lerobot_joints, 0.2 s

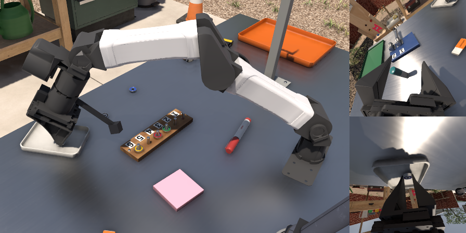R joints 32 60 39 50 90 0, 557 12 21, 43 27 -86, -54 84 -1, 21. L joints -51 -75 169 34 42 104, 270 313 125, 91 -6 -42, -35 -68 -64, 75. Camera 21 402 600, 40 -67 -63, -84 -54 4
{"right_j1.pos": 32.2, "right_j2.pos": 60.2, "right_j3.pos": 39.3, "right_j4.pos": 50.1, "right_j5.pos": 90.2, "right_j6.pos": -0.3, "right_grip.pos": 28, "left_j1.pos": -50.9, "left_j2.pos": -75.0, "left_j3.pos": 169.4, "left_j4.pos": 34.3, "left_j5.pos": 42.1, "left_j6.pos": 104.2, "left_grip.pos": 100}

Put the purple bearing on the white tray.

{"right_j1.pos": 32.2, "right_j2.pos": 60.1, "right_j3.pos": 40.8, "right_j4.pos": 48.2, "right_j5.pos": 90.1, "right_j6.pos": -0.2, "right_grip.pos": 15, "left_j1.pos": -50.9, "left_j2.pos": -75.0, "left_j3.pos": 169.4, "left_j4.pos": 34.3, "left_j5.pos": 42.1, "left_j6.pos": 104.2, "left_grip.pos": 100}
